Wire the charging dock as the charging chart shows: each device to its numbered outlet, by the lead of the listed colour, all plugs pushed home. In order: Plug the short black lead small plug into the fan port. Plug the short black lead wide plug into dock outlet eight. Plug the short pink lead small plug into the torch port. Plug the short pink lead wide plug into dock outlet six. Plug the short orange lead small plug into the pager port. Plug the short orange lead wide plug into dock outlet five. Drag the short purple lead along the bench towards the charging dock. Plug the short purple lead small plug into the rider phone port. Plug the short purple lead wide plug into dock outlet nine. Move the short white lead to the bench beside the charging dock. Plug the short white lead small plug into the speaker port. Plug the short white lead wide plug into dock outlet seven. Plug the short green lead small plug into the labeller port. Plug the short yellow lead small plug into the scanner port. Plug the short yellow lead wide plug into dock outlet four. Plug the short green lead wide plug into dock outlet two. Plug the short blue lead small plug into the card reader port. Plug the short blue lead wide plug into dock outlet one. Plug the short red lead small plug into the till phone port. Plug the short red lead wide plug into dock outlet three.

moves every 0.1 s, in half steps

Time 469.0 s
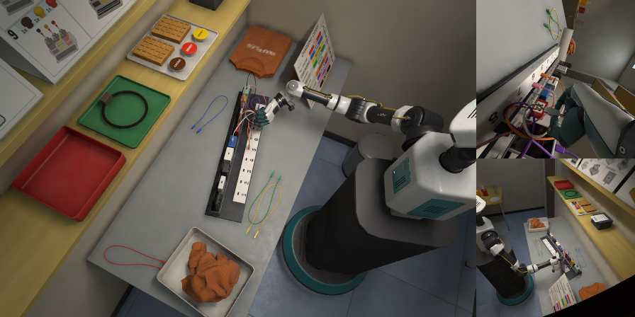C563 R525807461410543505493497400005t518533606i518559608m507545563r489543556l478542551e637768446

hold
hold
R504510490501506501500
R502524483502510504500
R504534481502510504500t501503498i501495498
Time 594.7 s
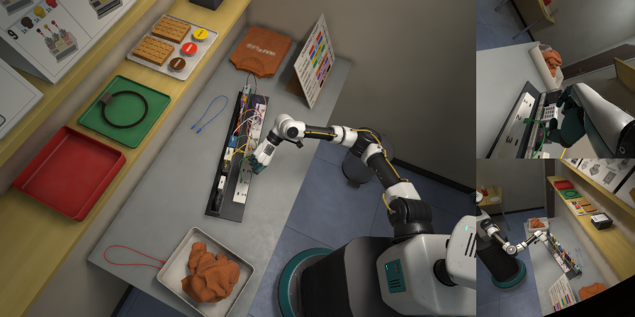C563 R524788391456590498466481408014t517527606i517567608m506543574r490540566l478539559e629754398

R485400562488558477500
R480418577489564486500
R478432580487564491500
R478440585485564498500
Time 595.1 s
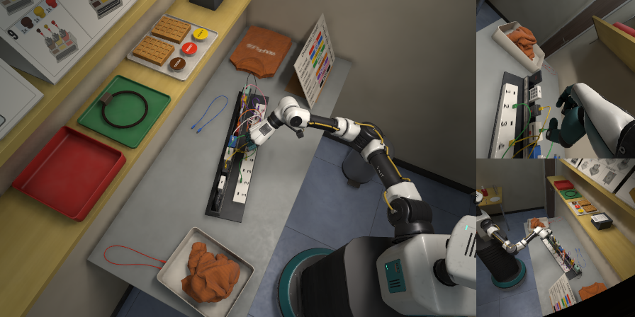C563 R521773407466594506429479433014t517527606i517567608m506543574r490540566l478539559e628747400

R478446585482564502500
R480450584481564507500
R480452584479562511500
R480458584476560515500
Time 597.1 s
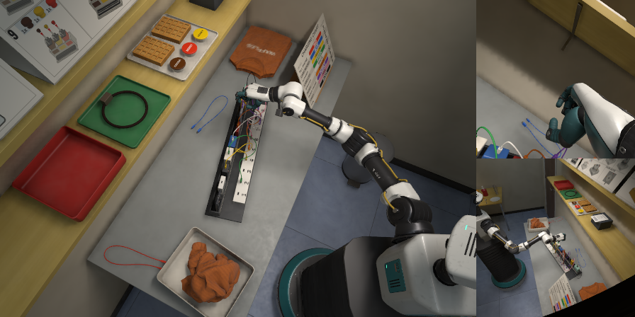C563 R510760447448585507418449527014t517527606i517567608m506543574r490540566l478539559e622752397

B496490511
B494484517
R506498501 B493479522
B491474527
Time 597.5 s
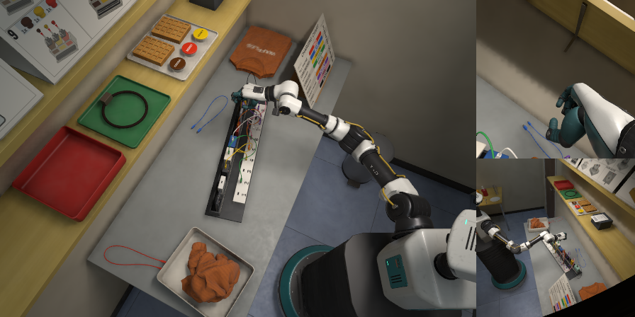C563 R505761447448585504417449523014t517527606i517567608m506543574r490540566l478539559e619752402

B489470532
B488466537
B488463540
B487461542
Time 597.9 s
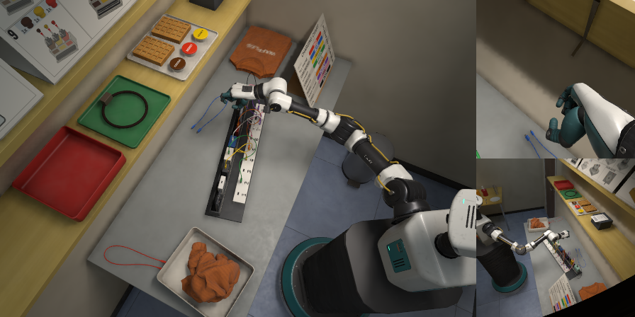C563 R494760446448585499416449515014t517527606i517567608m506543574r490540566l478539559e611752413

B486459543
B486459544
B486458545
B487459544
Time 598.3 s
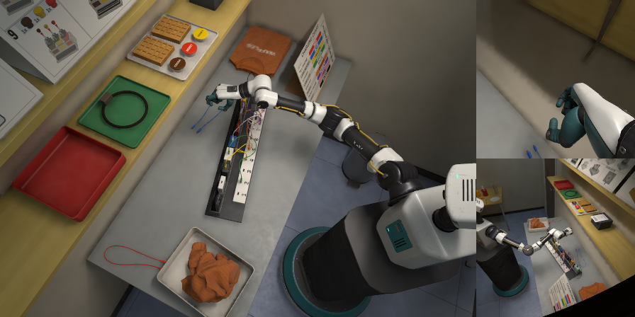C563 R479761443448585492414449504014t517527606i517567608m506543574r490540566l478539559e600752424

B487461542
B488463539
B488466536
B489469533
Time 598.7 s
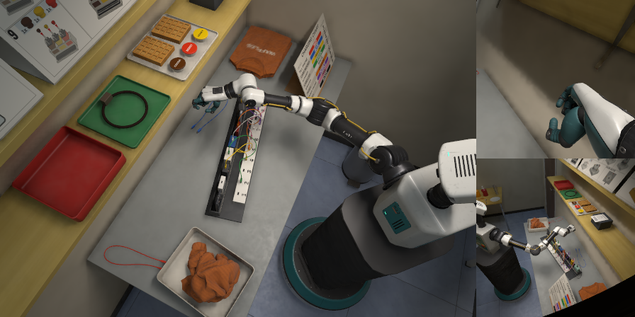C563 R466761438450585487414449494014t517527606i517567608m506543574r490540566l478539559e588752434

B491474528
B493479523
B494484518
B496489512
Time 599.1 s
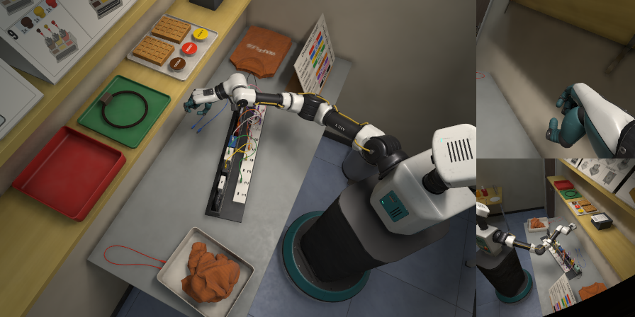C563 R459761435451585483415449488014t517527606i517567608m506543574r490540566l478539559e581752439

hold
hold
hold
hold
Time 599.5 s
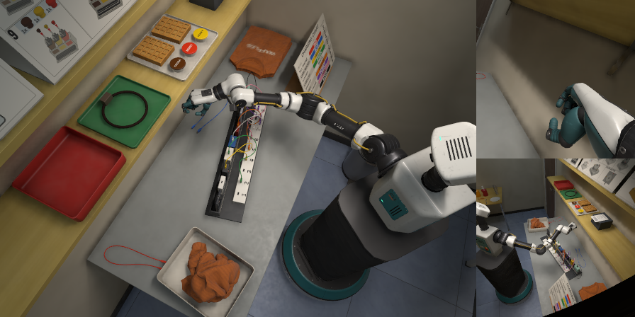C563 R458760434451585483415449487014t517527606i517567608m506543574r490540566l478539559e580752440

hold
hold
R504500500
R504510498e498514498
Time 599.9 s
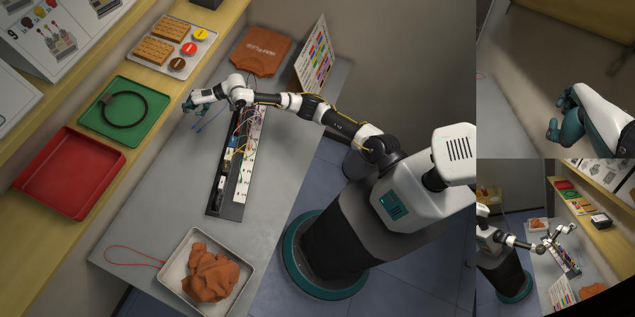C563 R458761435451585483415449488014t517527606i517567608m506543574r490540566l478539559e580752440

R504526496e498528500
R504546496e498542502
R502554498e501544506
R502556498500500500500e501544506
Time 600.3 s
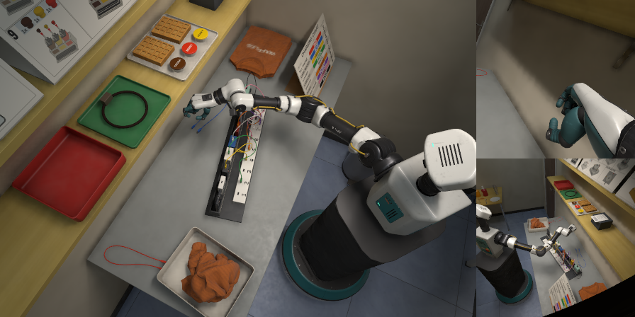C563 R458770434451586483415449488014t517527606i517567608m506543574r490540566l478539559e580759441

R504548498e501538506
R504538498e503530510
R506536497e503528510
R506532497e503522512
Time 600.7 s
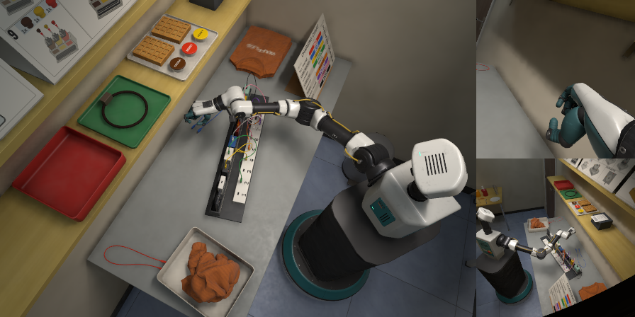C563 R457779434451586483415449488014t517527606i517567608m506543574r490540566l478539559e581765443

R506526499e503514514
hold
hold
R506490497
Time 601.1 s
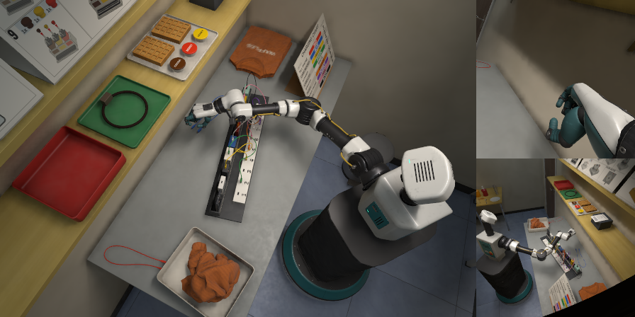C563 R457783434451585483415449488014t517527606i517567608m506543574r490540566l478539559e582766445

R508496497
hold
hold
hold
B501499500
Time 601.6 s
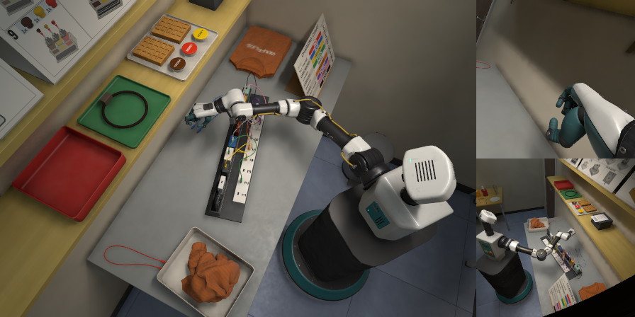C563 R458783434451586483415449488014t517527606i517567608m506543574r490540566l478539559e582766445

B502497500
B504495500
B505494501
B506493501
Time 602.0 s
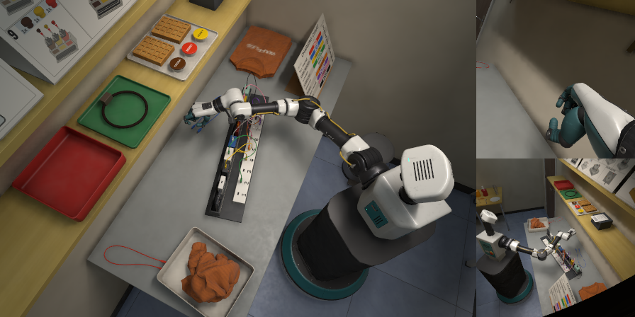C563 R456783435451585483415449488014t517527606i517567608m506543574r490540566l478539559e580766446

B507492500
B507492500
B506492500
B505493501
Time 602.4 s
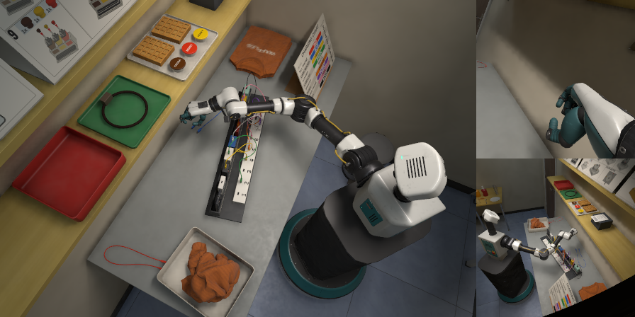C563 R452783437451586483415449487014t517527606i517567608m506543574r490540566l478539559e576766447

B505494500
B504496500
B503497500
hold
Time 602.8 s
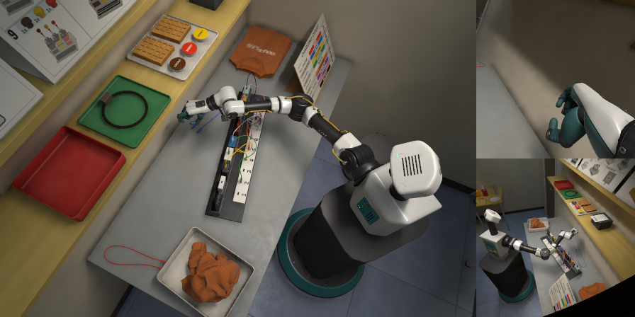C563 R449783438451586483415449487014t517527606i517567608m506543574r490540566l478539559e574766449

hold
B501499500
hold
B502498500
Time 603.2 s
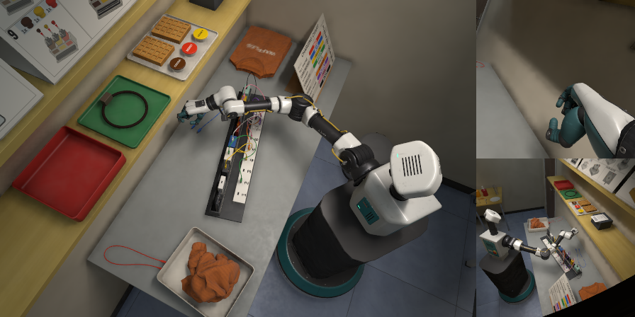C563 R449783438451585483415449487014t517527606i517567608m506543574r490540566l478539559e573766449

B502497500
B503496500
B503496501
B503496501
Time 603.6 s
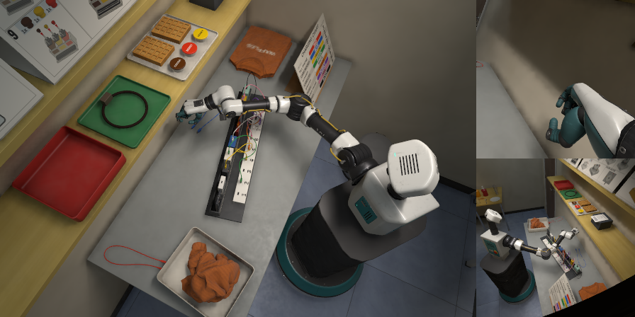C563 R447783439451586483415449487014t517527606i517567608m506543574r490540566l478539559e571766449

B503496500
B504496500
B504496500
B503496500
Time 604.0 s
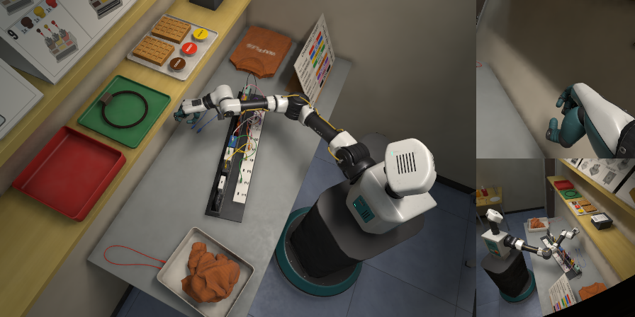C563 R445783439451586483415449487014t517527606i517567608m506543574r490540566l478539559e569766450

B503497500
B503497500
hold
B501498500
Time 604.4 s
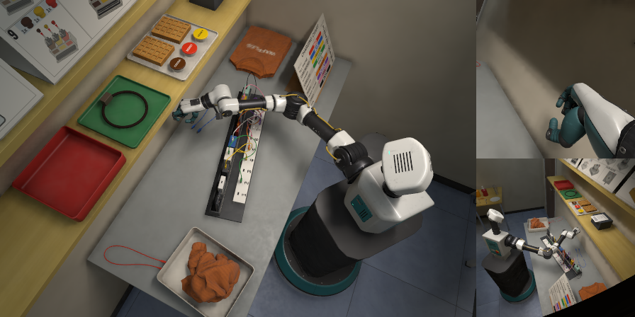C563 R444783440451586483415449487014t517527606i517567608m506543574r490540566l478539559e568766451

hold
hold
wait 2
Ri500500501
Rt501496507i499506509
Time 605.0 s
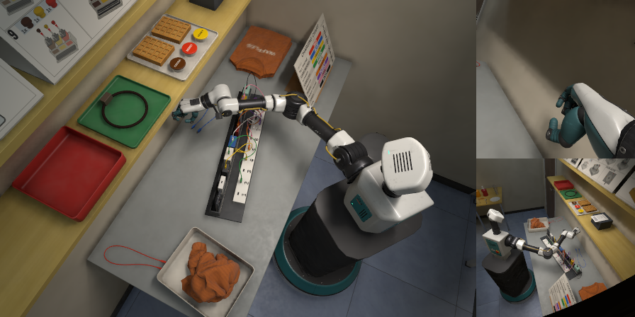C563 R444783440451586483415449487014t517527606i517567608m506543574r490540566l478539559e568766451

Rt501483516i497520517
Rt500473518i498532515
Rt499468510i500528507
Rt498476501i501515500
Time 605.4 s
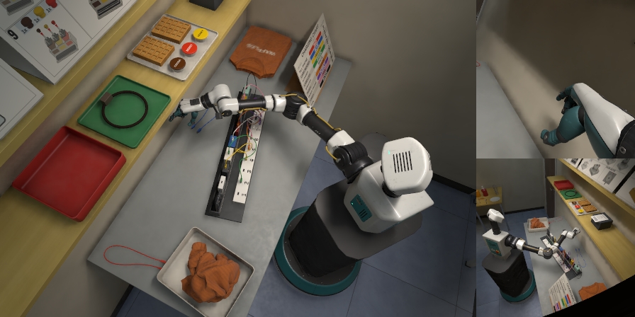C563 R444783440451586483415449487055t518501625i515599626m506543574r490540566l478539559e568766451

Rt498487498i501507498
hold
Ri500503499
hold
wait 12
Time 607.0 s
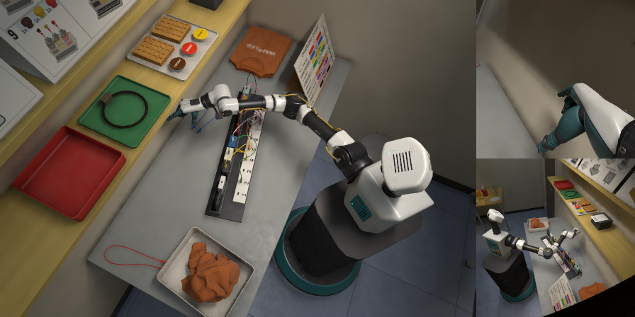C563 R444783440451586483415449487072t515488623i515606624m506543574r490540566l478539559e568766451

R505510510491508487500t500504501i500492502
R508526521481518474500t500511501i500482502
R511544533474526462500t500513501
R517556547474534458500t500513500i500488500
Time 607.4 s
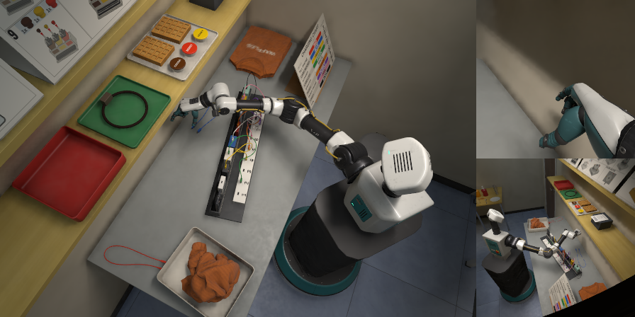C563 R445788444462590478408462501055t516498624i515590626m506543574r490540566l478539559e564772447

R522572556474542460500t499512500i499490500
R524586564475548466500t499513500i499489500
R529596573475552472500t500513500i500489500
R532594577478552480500t500511500i500488500
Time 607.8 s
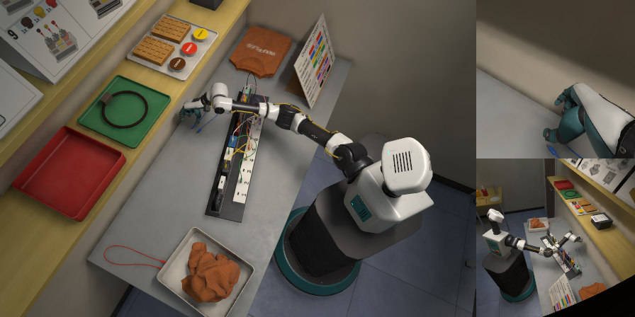C563 R449805456477592470407488535033t515513624i515578626m506543574r490540566l478539559e562777444

R532580575483550488500t500510500i500489500
R531566573485546493500t500509500i500494500
R531542565488538499500t500502500i500497499
R528522558490528503500t501503499i501492498m500500499l501500500
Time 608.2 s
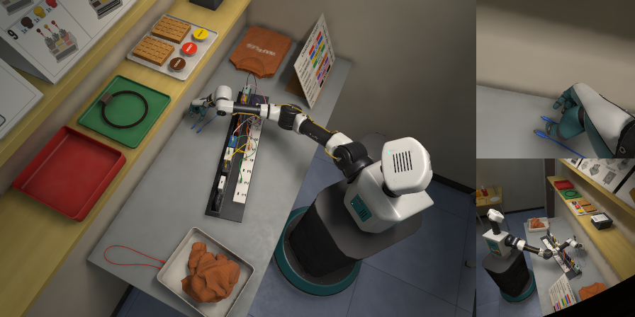C563 R454820471472590467422499563018t515523624i515569626m506543574r490540566l478539559e565779445

R519502534496516502500t500503500i500498500m500501500
Rt500505499i500496499m500500499
R506496497500500500500t501511498i501491498m500500498r500500497l500500498
R504496496t500501500i500499500m500500501r499500500l500499500
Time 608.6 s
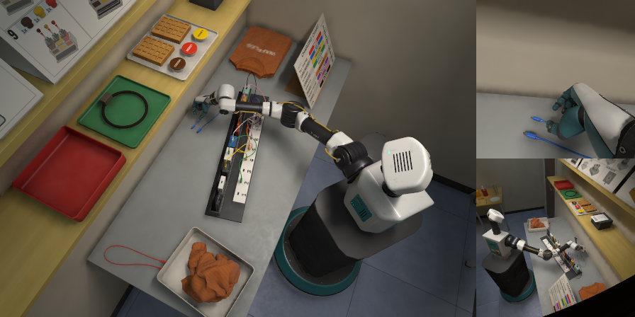C563 R456821476469589467427500568011t515528623i516563624m506544573r490540565l479539559e567777447

Rt501506499i501495499m500500499r500500499l500500499
Rt499496502i499507502m500500502r500500502l500500502
Rt499497501l500500501
Rt499496501
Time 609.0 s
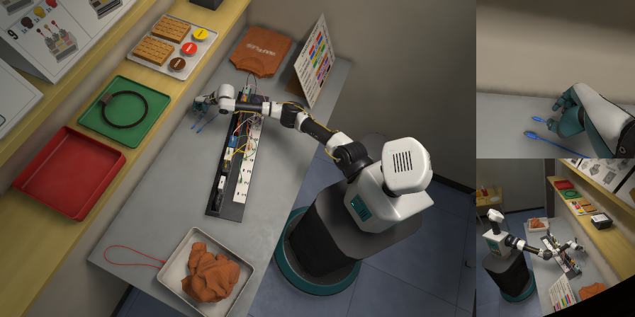C563 R456821476469589467427500568011t515528624i516564625m506543574r490540566l478539559e566778447

hold
hold
hold
R508496495
hold
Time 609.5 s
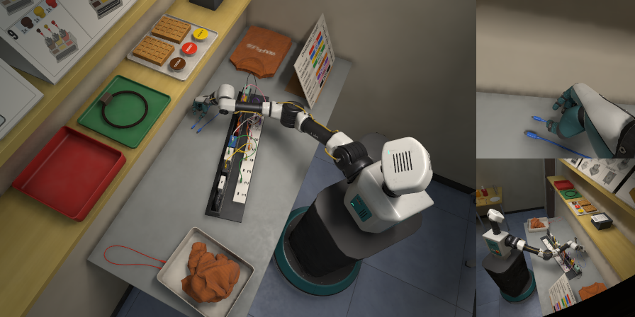C563 R456821475469589467426500568013t515527624i515566626m506544575r490540566l478539560e567778447

hold
hold
R493512487504498498500
R481532474506494495500
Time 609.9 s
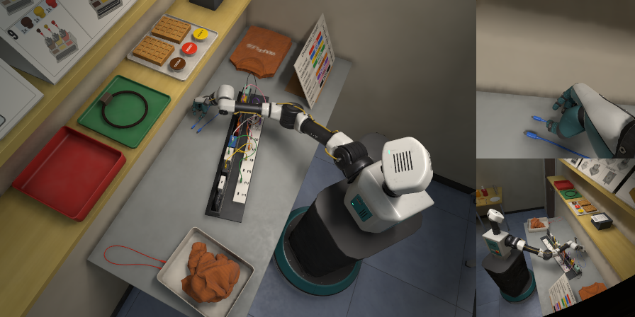C563 R455823475470590467426500567013t515527624i515566626m506544575r490540566l478539560e566779446

R474550460506492495500
R476548464506492495500
R485542475504494498500
R494534484
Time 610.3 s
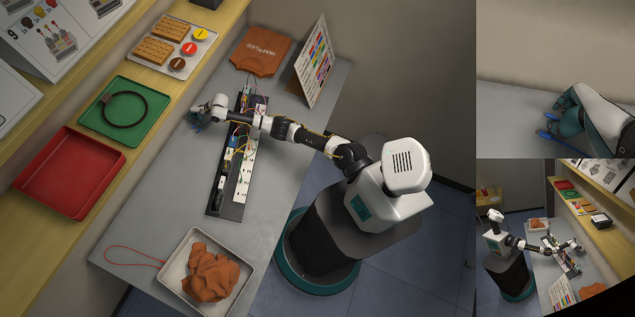C563 R450833469474591468423500563013t515527624i515566626m506544575r490540566l478539560e556786434

R503518494502500500500
hold
R506498497
hold
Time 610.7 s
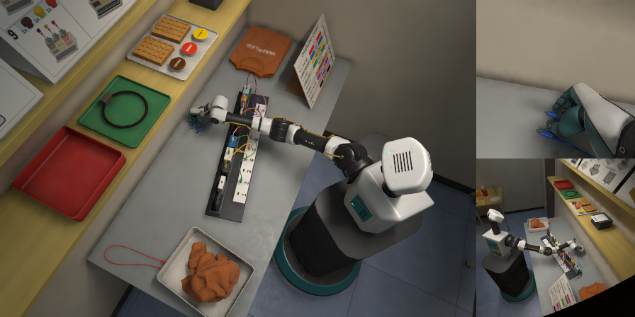C563 R450834469474592469423500563013t516527624i515566626m506544575r490540566l478539560e555786432

hold
R504498500t499505500i500494500
R504498500500498500500
R504498500i500494500
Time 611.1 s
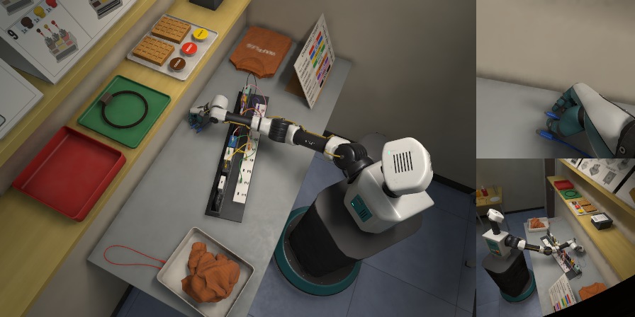C563 R450834469475592469422500563007t516530624i515562626m506543574r490540566l478539560e554786431

Rt500505500i501493500
Ri501494500
Rt499505500i501493500
Rt499505500i501493499
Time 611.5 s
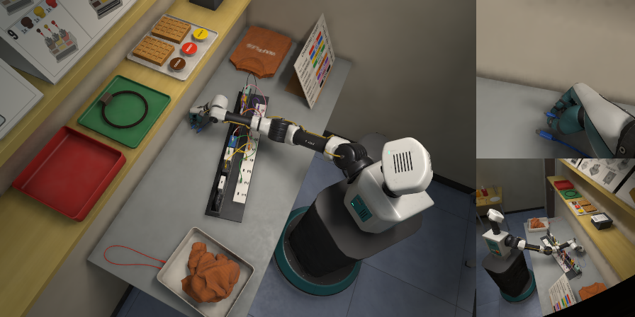C563 R450834469475592469422500563000t516534625i516555626m506543574r490540566l478539560e554785431

Rt499506500
Rt499503499
Rt500507498i501493498m500500499r500500499l501500499
Rt500511496i502488496m500500497r500500497l501500497
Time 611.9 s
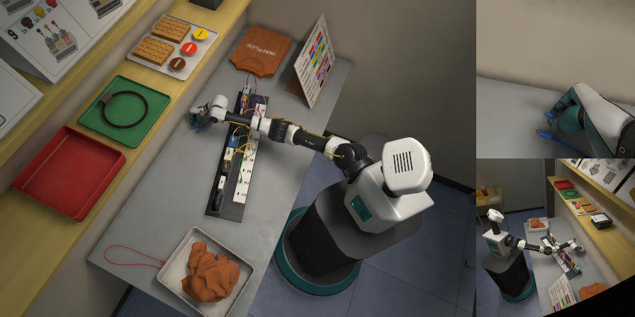C563 R450834469475592469422500563000t516535625i517553626m506544574r490540566l479539559e554785431

Rt500513495i502486495
Ri502487495m500500497r500500497
Rt500513496i502486495m500500497r500500497l501501497
Ri502487495m500500497
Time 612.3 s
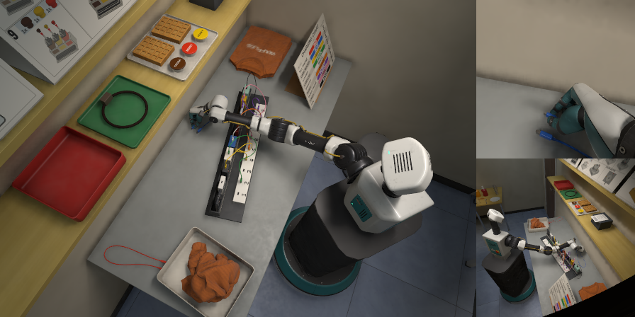C563 R450834469475592469422500563000t516535624i516552626m506544570r490540562l479540555e554785431

Rm500500497r500500497
Rm500500497r500500497l500500498
R508480495
R509446489498500500500i502490496m500500497r500501497l500500498
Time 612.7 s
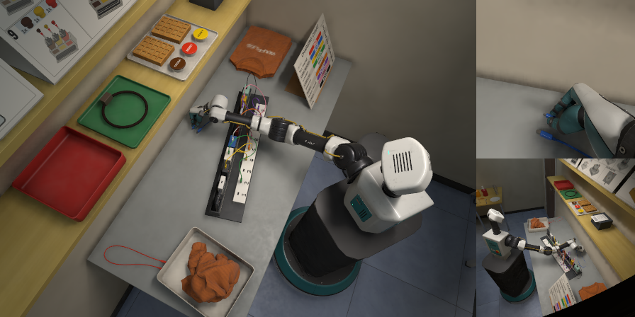C563 R450833469475592469422500563000t515533625i517550625m506544567r490540559l479540553e554786432

R510412477t501514496i501493498m500500497l500501498
R508398461500498500500t501513496i501494498
R506402441502496500500t501514496i501493498m500501498r499501499
R500412424502494500500t502515495i502491497l500501499
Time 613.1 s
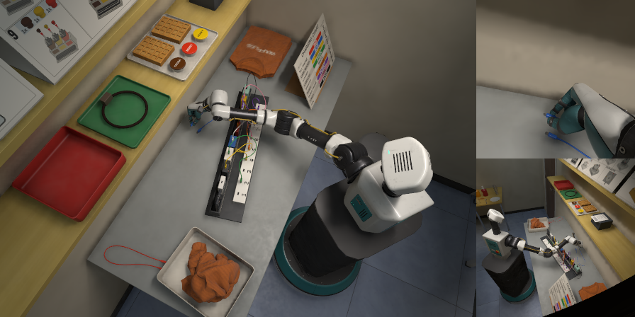C563 R450814460475592469421500562000t515534625i517551626m506544564r490541557l479541551e560783440

R499426412502494498500t502516495i502490496m500501499r500501499
R497432406500492498500i502488496r500502499
R494442402500492500500
R494452398498490500500t502513496
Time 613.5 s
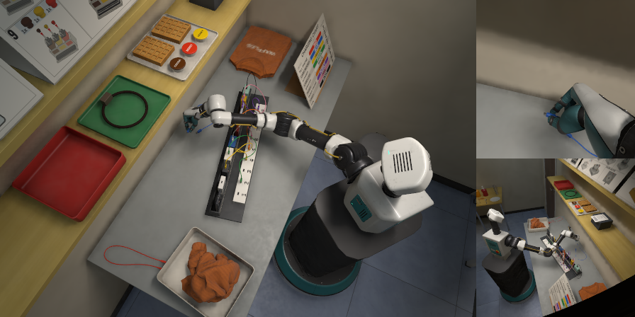C563 R449803442477592468418500558000t516536624i517553626m506545563r490543556l478542551e559783438

R495466392494490503500t502511497i502488496
R495478390490490505500t502510497i501489496
R495486390489490507500t502509497i501491497l500500501
R493490390488488505500t502508498i500494498m500500501r500500501
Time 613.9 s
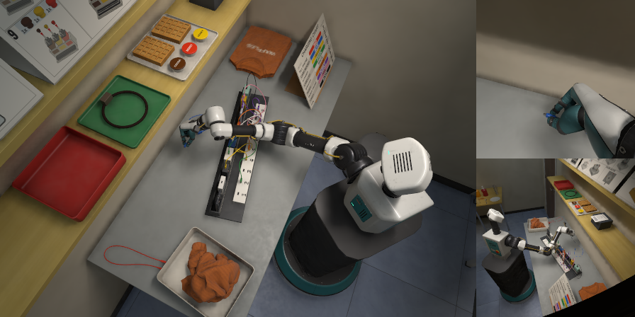C563 R447799420477589461415500552000t516534625i517551625m506545563r490543556l478542551e555789430

R493492390488488505500i501496499m500499502r500499502l501499502
R491494388489488507500i500496499m500499503r500499502l501499502
R491498390487488507500t501510497r500499502
R489500391483488508500
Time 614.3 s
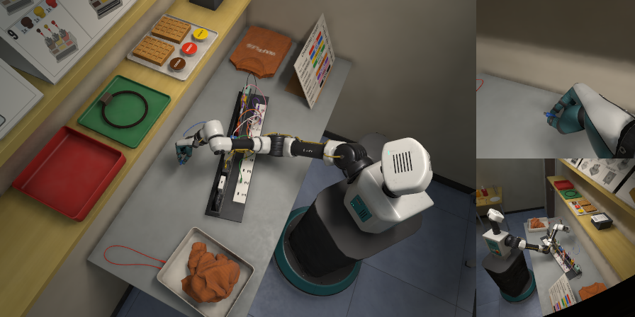C563 R445799398477585452411501545000t516536625i516553626m506544566r490542559l479541553e551796418

R487504393481488508500
R487506393481488510500
R488506403483490510500t501507498i501493498m500500501l500500501
R491504412485492508500
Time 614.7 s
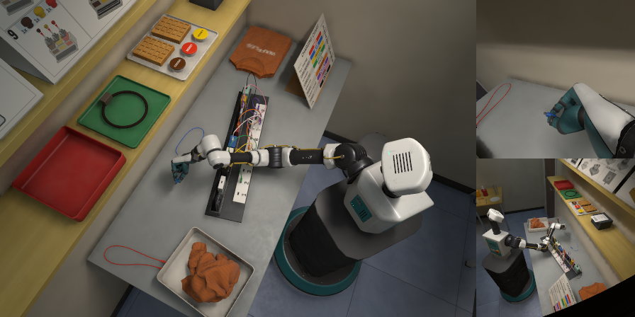C563 R442800377476576440407500538000t516536625i516553626m506544566r490542559l478541554e549801405

R494500438488494505500
R499500468
hold
hold
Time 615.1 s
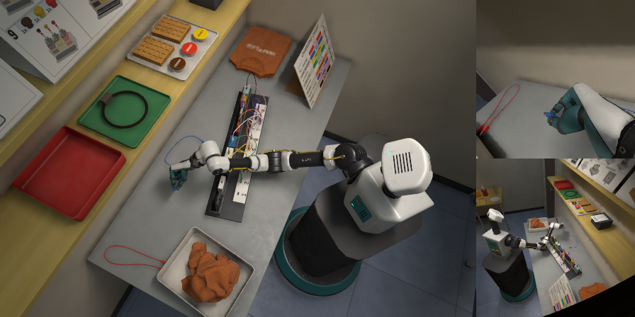C563 R441801371476574437407500536000t516536625i516553626m506544567r490542559l478541554e548802400

hold
hold
hold
R502496500
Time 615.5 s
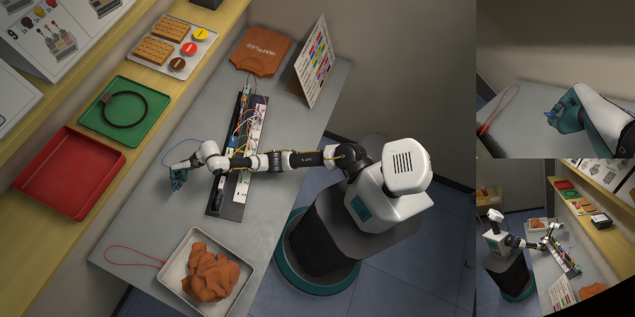C563 R441801371476574437407500536000t516536625i516553626m506544567r490542559l478541554e548802400

R500496502
hold
hold
hold
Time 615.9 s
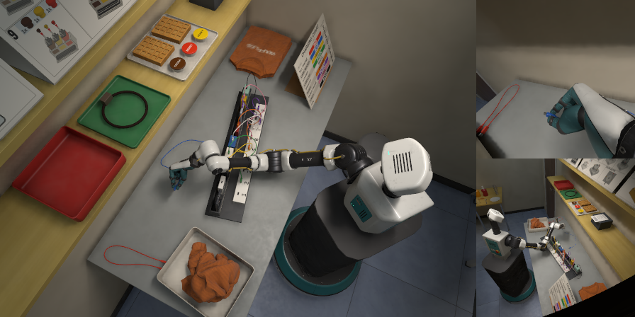C563 R441801371476574437407501536000t516536625i516553626m506544567r490542559l478541554e548802400

hold
hold
R504488498e500490500
R504474498e500478498
R504458500e502460498
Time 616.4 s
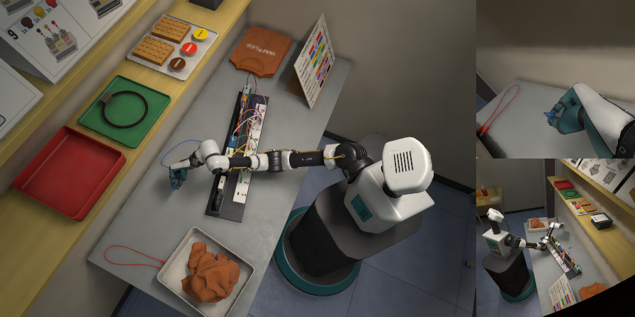C563 R441799371476574437407500536000t516536625i516553626m506544567r490542559l478541554e548800400

R504450500e502450496
R504440500e499442494
R504440498e499444494
R502446498e500446496
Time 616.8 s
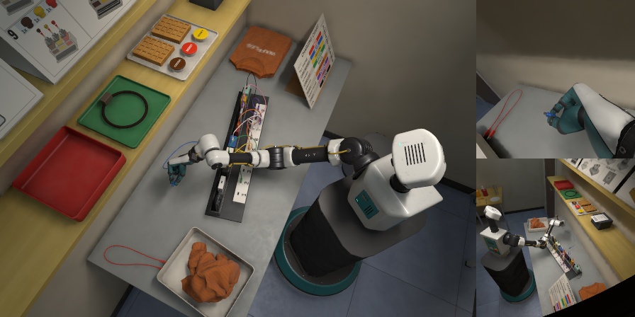C563 R441788371476574437407500536000t516536625i516553626m506544567r490542559l478541554e548790399

R502456498e504450496
R502458498e504452498
R504454500e504450498
R504450500e502448498
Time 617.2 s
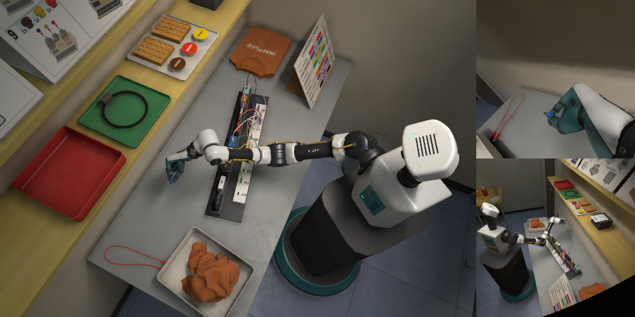C563 R441779371476574437407501536000t516536625i516553626m506544567r490542559l478541554e548780398

R504452500e502448498
R502456498e502450498
R502456498e502450498
R502454498e502450500
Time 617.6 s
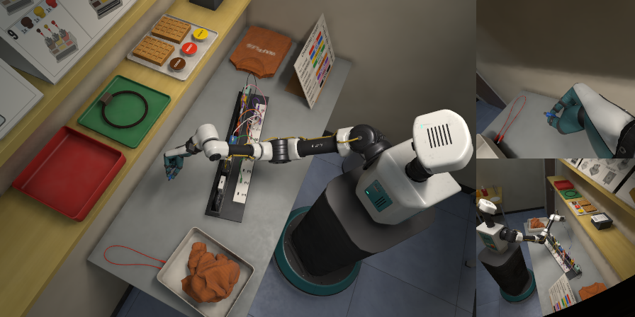C563 R441771371476574437407501536000t516536625i516553626m506544567r490542559l478541554e549770397

R504454500e502450500
R504454500e502450500
R504456500e502452500
R502464498e502456500
